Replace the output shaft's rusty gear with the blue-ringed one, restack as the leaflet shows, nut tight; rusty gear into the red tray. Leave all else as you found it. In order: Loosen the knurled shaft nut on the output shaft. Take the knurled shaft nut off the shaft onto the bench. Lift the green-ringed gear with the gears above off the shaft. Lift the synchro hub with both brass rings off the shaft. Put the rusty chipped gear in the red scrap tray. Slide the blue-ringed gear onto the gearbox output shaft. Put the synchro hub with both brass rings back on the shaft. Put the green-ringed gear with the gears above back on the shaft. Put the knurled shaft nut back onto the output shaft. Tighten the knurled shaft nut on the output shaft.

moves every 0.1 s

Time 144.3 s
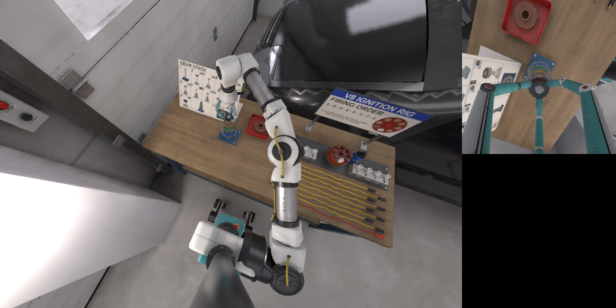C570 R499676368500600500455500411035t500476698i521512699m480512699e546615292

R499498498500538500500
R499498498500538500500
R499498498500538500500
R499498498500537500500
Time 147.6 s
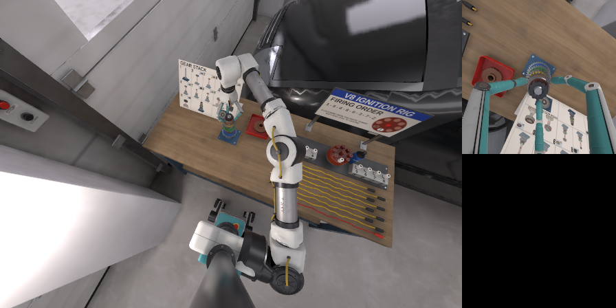C570 R499676368500600500407500536060t500464699i532518699m469519699e545612291

R499475499i499500500
R499463498
R499458498
R499461498
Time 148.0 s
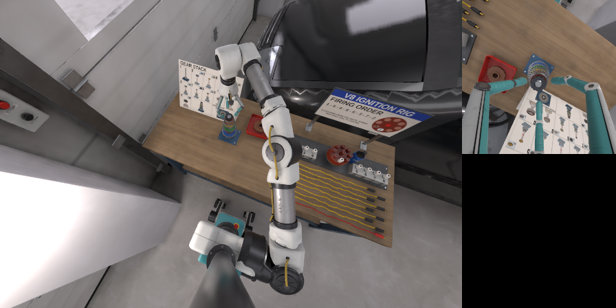C570 R499665368500600500407500536059t500464699i532518699m469519699e541611290

R498471498
R499483498
hold
hold
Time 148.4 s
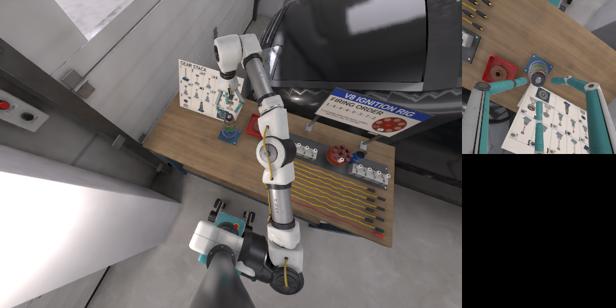C570 R499659368500600500407500536059t500464699i532518699m469519699e537611290

hold
hold
hold
hold
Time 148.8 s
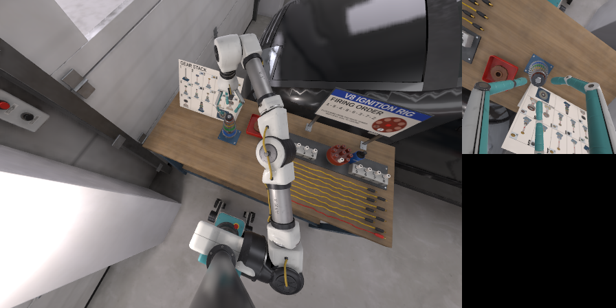C570 R499659368500600500407500536059t500464699i532518699m469519699e537611290

hold
hold
hold
hold
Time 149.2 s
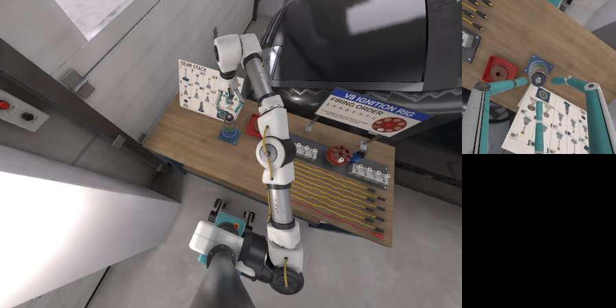C570 R499659368500600500407500536059t500464699i532518699m469519699e537611290

done
